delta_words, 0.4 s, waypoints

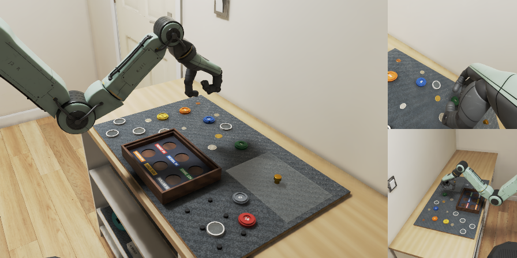R 36 490 1006, 0 100 0, 90 0 43, 16, tips 23 32 129, 23 81 131, 8 52 90, -13 48 80. Base. Camera 674, 1 52 85, 100 -1 0

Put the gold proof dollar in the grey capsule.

R right 61 down 143 away 19 tipaway 1 tipright 2t500500500i500500501m500500501r500500501 B500500500
